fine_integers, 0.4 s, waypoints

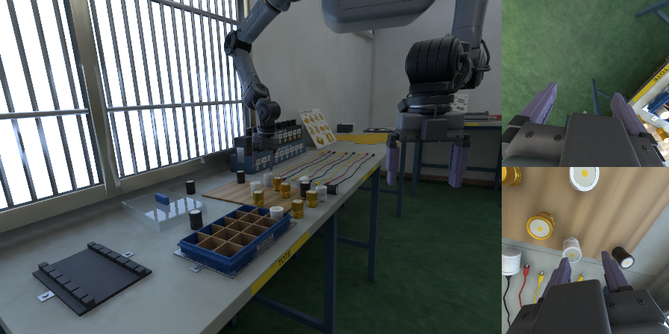R 33 -380 86, -8 -17 -98, 22 -96 15, 54. L 463 33 171, 0 0 -100, 0 -100 0, 94. Base. Camera 1025 -135 332, -93 -27 -24, -27 96 -6
3327,-37970,8628,29608,3261,-1533,5412,46309,3336,17051,-31415,0,10,9400,0,0,0

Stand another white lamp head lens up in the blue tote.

-571,-26704,8415,30910,-3010,-606,5412,46302,3323,17050,-31416,0,1,9400,-1,-5,1
